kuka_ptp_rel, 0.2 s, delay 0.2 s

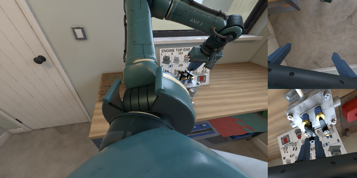R joints 156 45 32 116 -98 -78 -103, -159 -579 233, 6 -47 -88, 99 12 0, 13. L joints 114 18 -99 80 -67 93 -119, 488 53 225, 0 0 -100, 0 100 0, 110. Torso joints 366. Base. Head -77 40. Camera 48 -83 453, 17 -75 -64, -98 -22 0

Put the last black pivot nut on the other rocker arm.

R: PTP_REL {A1 -0.84, A2 1.16, A3 0.48, A4 0.41, A5 1.20, A6 -0.64, A7 -0.64}
R: GRIP(0.1)
